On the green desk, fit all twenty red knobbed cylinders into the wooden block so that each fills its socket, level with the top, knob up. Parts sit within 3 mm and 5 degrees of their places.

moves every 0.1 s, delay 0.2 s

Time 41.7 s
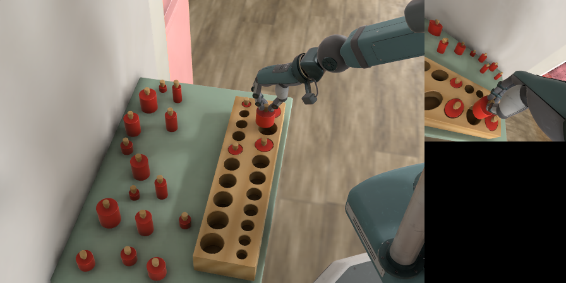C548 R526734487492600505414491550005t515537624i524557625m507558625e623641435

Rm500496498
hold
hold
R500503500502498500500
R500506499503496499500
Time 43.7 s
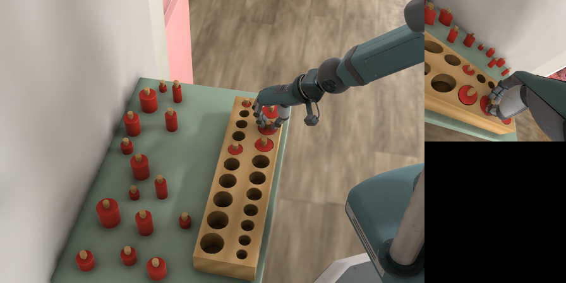C548 R527747486493600507412491546015t515532624i524562625m506563625e617641439

R500498500t500499500
R498492501
R493485502
R483481504500499500500
R471481507500498500500
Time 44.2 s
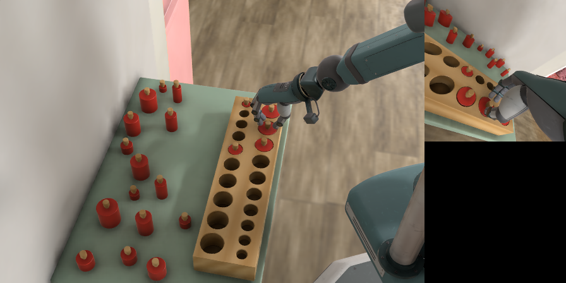C548 R526745486493600507412491546021t515529624i524565625m506565625e617641438

R461487509499498500500
R455492510499498500500
R452497511
R452500512499498501500
R452503511
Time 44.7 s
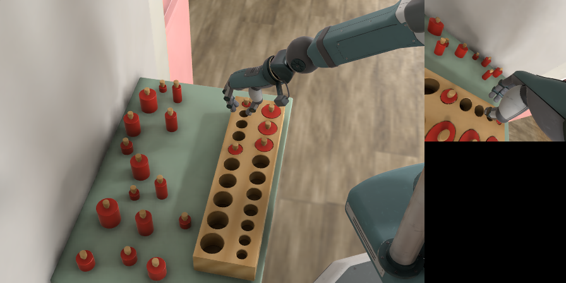C548 R505737492494600505410492543021t515529624i524565625m506565625e604643445

R452504511
R452505511500499501500
R453505511500499501500
R457506510500499501500
R464507508
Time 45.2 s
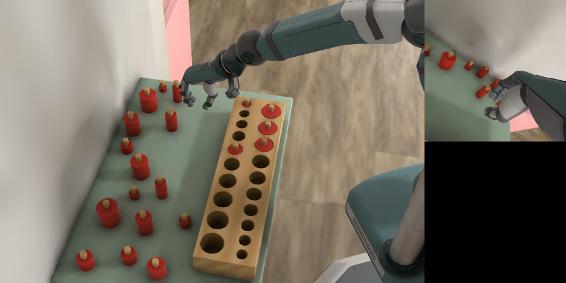C548 R480740498493600504409492541021t515529624i524565625m506565625e583651454

R474506506
R484505504500500501500
R493503502
R498502500500500500500
R500500500
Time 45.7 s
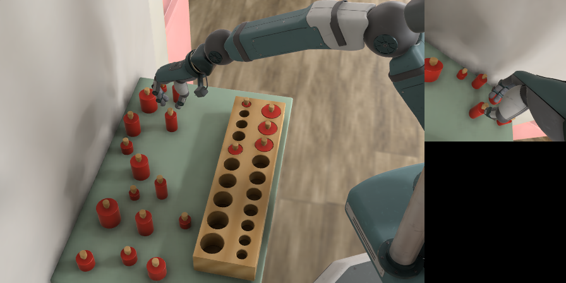C548 R467743501493600503409492541021t515529624i524565625m506565625e573658458

hold
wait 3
R501508500t500505500i500495500m500495500
R501516500
R500516500t500505500i500495500m500495500
R500511500t500504500i500495500m500495500
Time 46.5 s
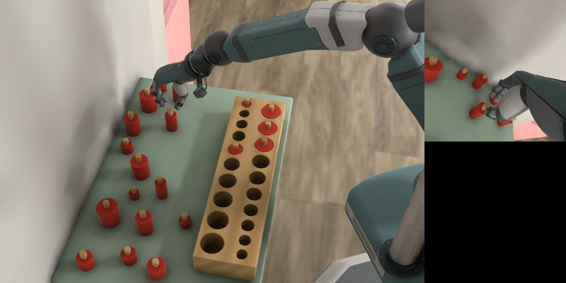C548 R468745501493600503409492541017t515530624i524563625m506563625e572659458

R500505500t500504500i500495500m500495500
Rt500504500i500495500m500495500
Rt500501500i500499500m500499500
R501501500t501505498i499498499m500498499
Rt501511496i499496498m500496497
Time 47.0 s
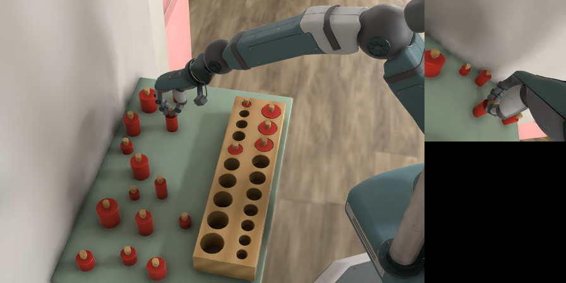C548 R467749501493600503409492541007t515535625i524556626m506557626e571660459

R501499500t501513495i498494497m499494497
R502494499t501512496
R505487497t501512496i498493497
R514480493i499493498
R522477489
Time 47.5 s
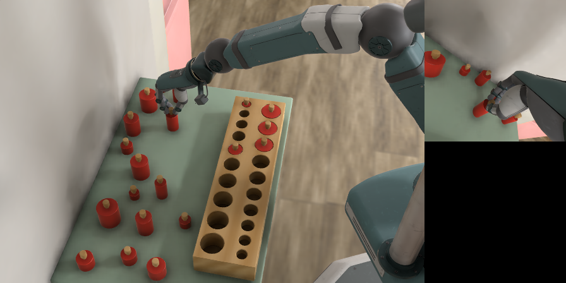C548 R468747501493600503409492541005t515537624i524557625m506556625e572659458

R531478485
R536480483500500500500
R539482481
R541483480500499500500
R541486480
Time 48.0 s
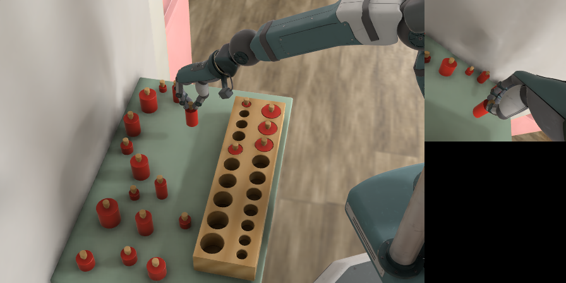C548 R485735493492600503409491541004t515537624i524556625m506556625e590647450

R540488480
R537492481
R533495484
R524501488
R515505493
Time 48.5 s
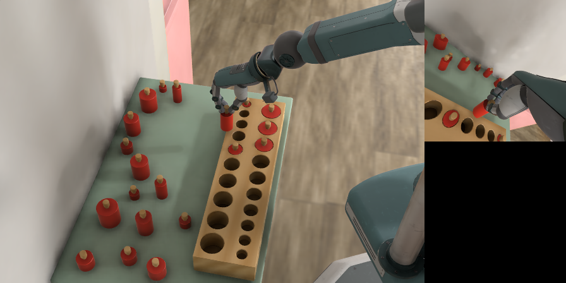C548 R503730483491600504409491540004t515537624i524556625m506556625e607642442

R507505496
R502504499
hold
hold
hold
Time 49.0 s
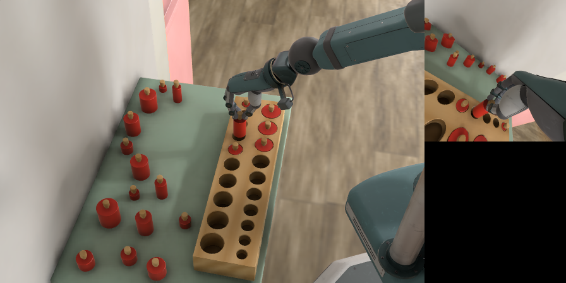C548 R509732480492600503409491540004t515537624i524556625m506556625e613641440

R500503500500500501500
R500507500
R500510500500500501500
R500513500
R500517501
R500519501
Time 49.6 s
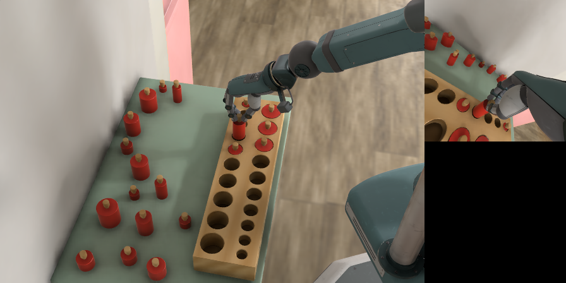C548 R509735480491600503409490540004t515537624i524556625m506556625e612641440

R500519500
R500518500
R500514500
R500509500t500509497i499495498m500496498
R500505500t500503499i500498499m500499499
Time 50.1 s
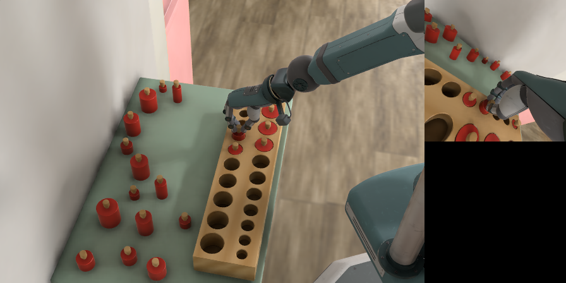C548 R509745480491600503409490540004t515537624i524556625m506556625e605642443

R500503500t500499500i500501500m500501500
Rt500497500i500503500m500503500
Rt500495500i500505500m500505500
Rt500493500i500509500m500508500
Rt500495500i500507500
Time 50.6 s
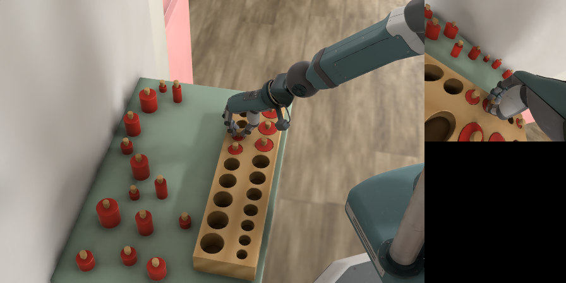C548 R509747480491600503409490540009t515534624i524558625m506558625e604642443

Ri499504500m501503500
R500498500
R498492498
R494485495500498500500i500499500
R484482488500496500500
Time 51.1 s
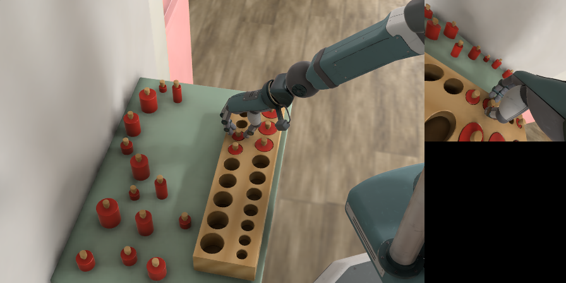C548 R509747480491600503409490540021t515529624i524565625m506565625e605642443

R474483481500494500500
R465490475500492499500
R460496471500491499500
R457500468500491500500
R457501467500491500500
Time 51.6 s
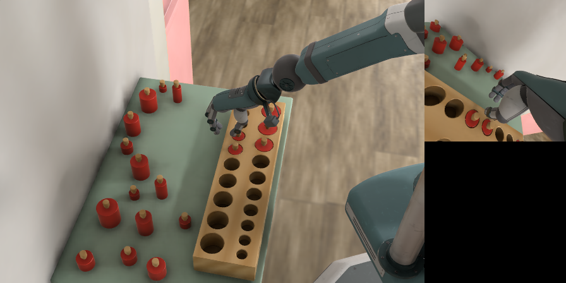C548 R498739473491600503406491532021t515529624i524565625m507565625e602643443

R458502467500492500500
R459502468500492500500
R462503470500493501500
R467504474500495501500
R475505481500496500500
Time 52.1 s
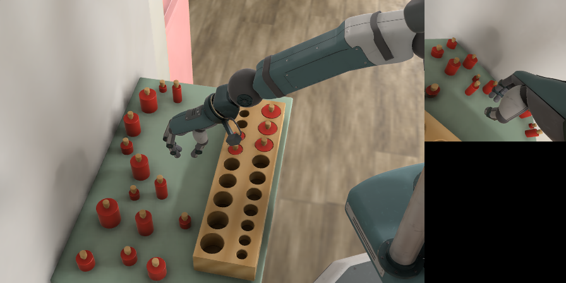C548 R476740457492600502402492516021t515529624i524565625m507565625e586648442

R484505487
R492504492
R497503496500500501500
hold
hold
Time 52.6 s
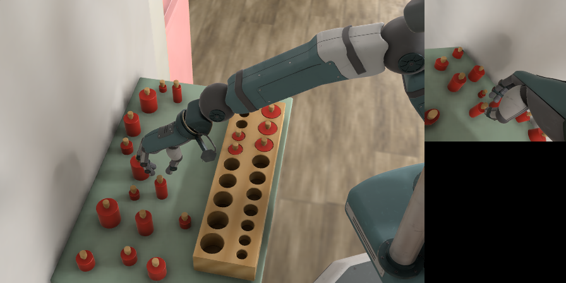C548 R464742449492600501401492510021t515529624i524565625m507565625e575653441

R500499500500500500500
hold
R501501500t500504500i500495500m500496500
R501509500
R501515501i500495500m500496500
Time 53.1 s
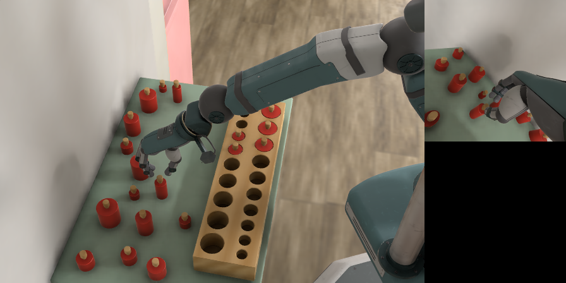C548 R463743448492600501401492510021t515529624i524564625m507565625e575653441

R500515501t500503500i500495500m500496500
R500511500t500503500i500495500m500496500
Ri500495500m500496500
Rt500503500i500495500m500496500
Rt500501500i500499500m500499500
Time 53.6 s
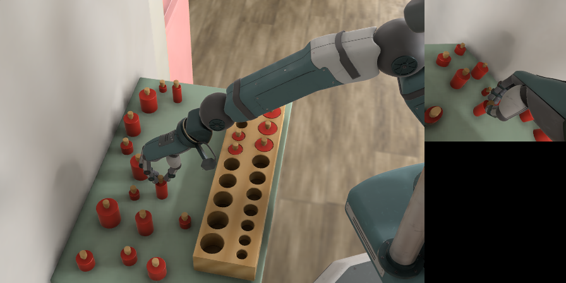C548 R464749448492600501401492510008t515534624i524557626m507558625e573655441

Rt501507498i499497499m499498499
Rt501512496i498496497m499496497
R501500501i498495497
R503493503t501512496i499493497m500494497
R506485506500501500500i499493498m500494498
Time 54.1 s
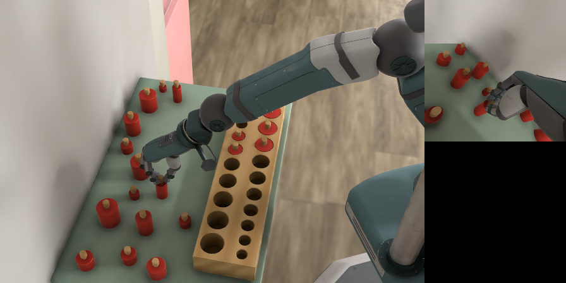C548 R464749448492600501401492510005t515535624i524555625m506557625e573655441

R514479512500503500500
R522477520500505500500
R530476527500506500500
R535477531500507500500
R537479533500508500500
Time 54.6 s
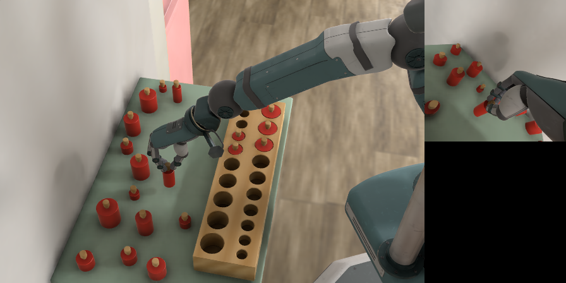C548 R471740455492600501401492515005t515536624i524554625m506556625e584649442

R538481535500508500500
R539483536500509500500
R540484537500509499500
R540486538500510499500
R539491537501510500500
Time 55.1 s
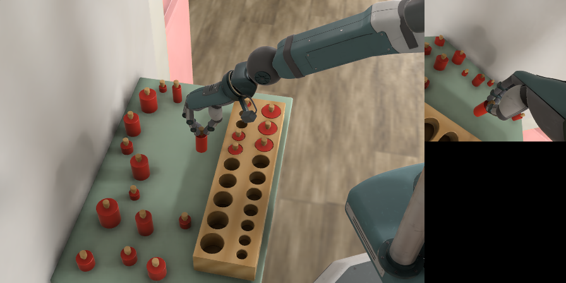C548 R489730470491600502404491528005t515536624i524554625m506556625e599644442

R536499534501510500500
R531505530500509499500
R521511521500506499500
R511514512
R505511506
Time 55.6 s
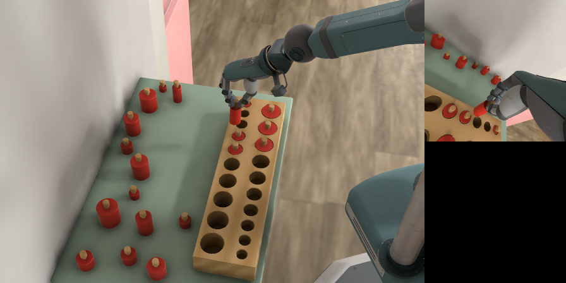C548 R509728488492600503411491545005t515536624i524554625m506556625e613641440

R502506503
R501501501500500500500
hold
R500500501
hold
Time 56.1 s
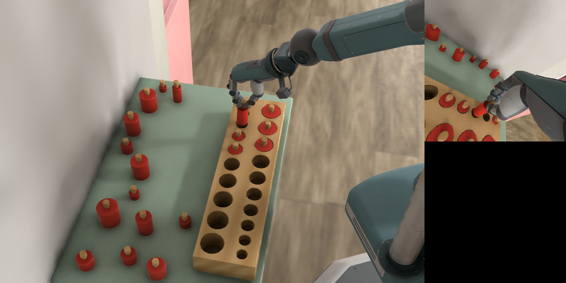C548 R511732490492600504412491546005t515536624i524554625m506556625e612641441

hold
R499503500500499499500
R499507500501498498500
R499510501
R500513500
R500517500
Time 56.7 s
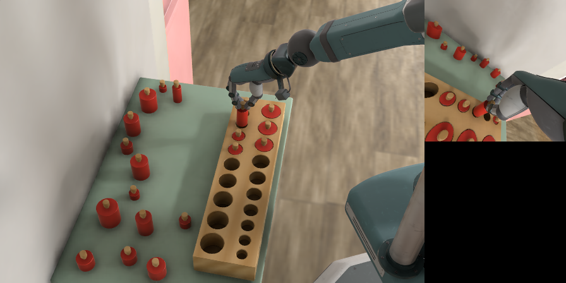C548 R511734490494600505411493545005t515536624i524554625m506556625e610641442

R500519500
R500519500
R500518500
R500514500
R500509500t501509497i499495498m500496498
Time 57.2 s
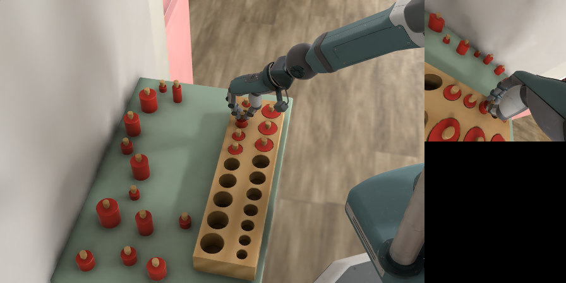C548 R511743490494600505411493545005t515536624i524554625m506556625e606642444

R500505500t500503499i500498499m500499499
R500503500t500499500i500501500m500501500
Rt500497500i500504500m500503500
Rt500495500i500505500m500505500
Rt500493500i500510500m500508500
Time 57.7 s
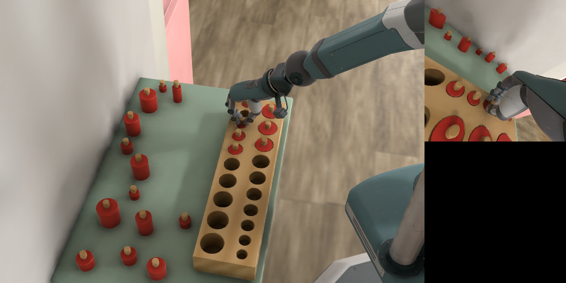C548 R511747490494600505411492545008t515534624i524556625m506558625e603643445

Rt500496500
Ri499505500m500504500
R500498500m500501500
R499491501m500499500
R496483503
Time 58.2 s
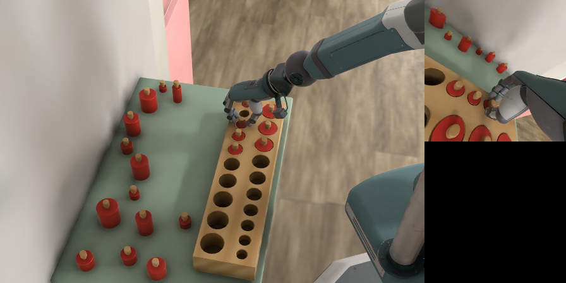C548 R511747490494600505411493545022t515529624i524565625m506566625e603643445

R488477511500501500500
R479475519500502500500
R470482527500503500500
R464491532500503500500
R460499535500503501500
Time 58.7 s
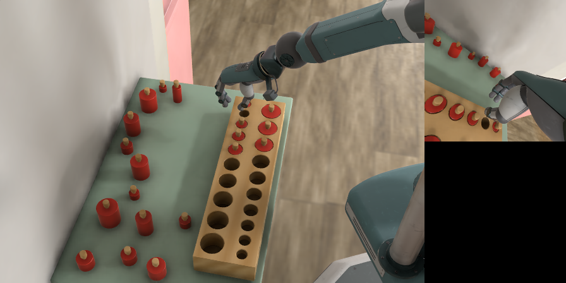C548 R502736498494600505412493547021t515529624i523565625m506565625e600644447

R460504536500503501500
R461507535500503501500
R461508535
R464509532500502501500
R470509528500502501500
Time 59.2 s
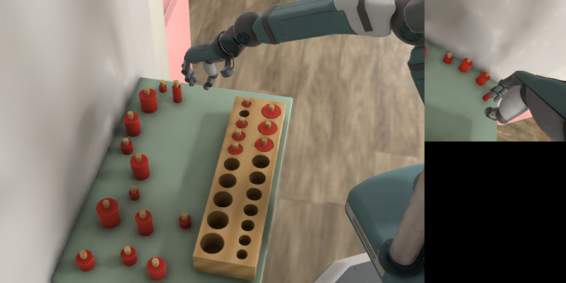C548 R481738516494600504414493551021t515529624i523565625m506565625e581654460

R478508520
R485507513
R492505507
R497503504500501501500
R500501501
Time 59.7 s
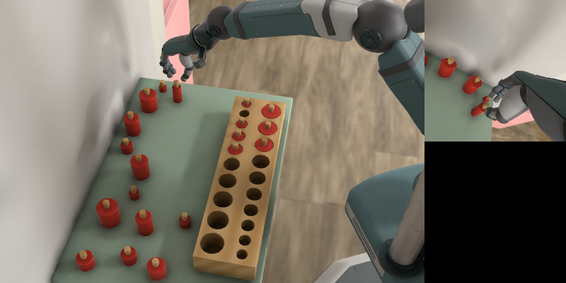C548 R470742526494600504415493553021t515529624i523565625m506565625e571663467

hold
hold
R500508500t500503500i500496500m500496500
R500516500
R500517500i500496500m500496500
